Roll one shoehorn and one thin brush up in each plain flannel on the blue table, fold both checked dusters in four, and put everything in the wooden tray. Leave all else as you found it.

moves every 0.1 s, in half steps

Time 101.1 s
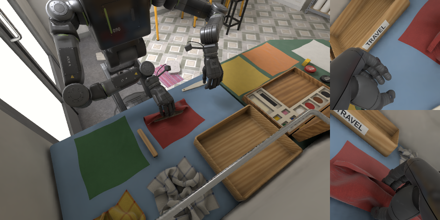C555 R502658360518595473554468422026t516518626i521560626m504557627r487554622l472552610e409621355 L548642389497600508472491596018t515470624i521437625m504437625r488437622l472434609e568603483

Rt499513498i500496499m500495498r500498499l500499500
Rt499516498i500494498m500494498
Rt499513498i500494498m500496498r500495499l500499499
Rt499517498i500492498m501495498
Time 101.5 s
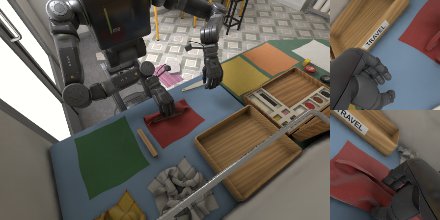C555 R502658360518595473554468422026t516517626i521560626m503556627r487554622l472551610e409621355 L548642389497600508472491596018t515470624i521437625m504437625r488437622l472434609e568603483

Rt499517497
R497502503r501497499
R496502507500498500500t499518497r501496499
R492500510
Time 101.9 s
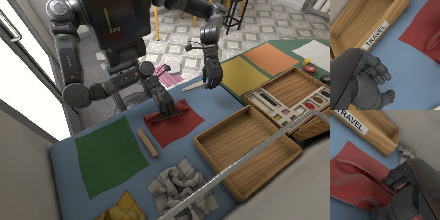C555 R502658361519595473554468422026t517517626i522559627m504556627r487553623l472551609e409621355 L548642389497600508472491596018t515470624i521437625m504437625r488437622l472434609e568603483

R489500513501496503500
R487500514503494503500e493494496
R487500514e493494496
R488498515502496501500
